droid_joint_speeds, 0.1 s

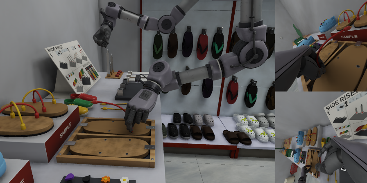R joints 37 -6 73 54 -100 44, 566 -10 302, -55 81 -20, 71 33 -62, 11, tips 15 28 124, 22 65 126, 5 44 74, -11 40 66, -27 38 59. L joints -17 -4 89 -57 -57 98, 364 351 46, 23 13 -96, -31 -93 -20, 0, tips 16 -41 123, 21 -50 123, 5 -59 126, -12 -43 56, -28 -40 51. Torso joints 619. Base. Camera 239 944 390, 16 -93 -34, -99 -17 0

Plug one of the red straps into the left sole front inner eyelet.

[-0.01, 0.00, 0.01, 0.00, 0.00, 0.00, 0.89, 0.000, 0.000, 0.000, 0.000, 0.000, 0.000, 0.000, 0.000, 0.000, 0.000, 0.000, 0.000, 0.000, 0.000, 0.000, 0.01, 0.00, -0.08, -0.04, 0.04, 0.08, 1.00, 0.000, 0.000, 0.000, 0.000, 0.000, 0.000, 0.000, 0.000, 0.000, 0.000, 0.000, 0.000, 0.000, 0.000, 0.000, -0.001, 0.000, 0.000, 0.00]
